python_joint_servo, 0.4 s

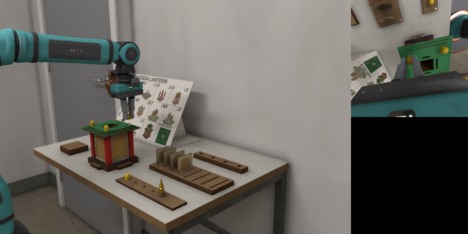R joints -9 -13 111 0 83 -94, 512 74 181, 0 0 -100, -97 -22 0, 16. Camera 22 -1142 502, 48 84 -25, 87 -50 -2
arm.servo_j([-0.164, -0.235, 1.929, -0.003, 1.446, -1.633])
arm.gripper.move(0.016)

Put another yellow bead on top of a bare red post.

arm.servo_j([-0.163, -0.232, 1.947, -0.003, 1.425, -1.634])
arm.gripper.move(0.000)
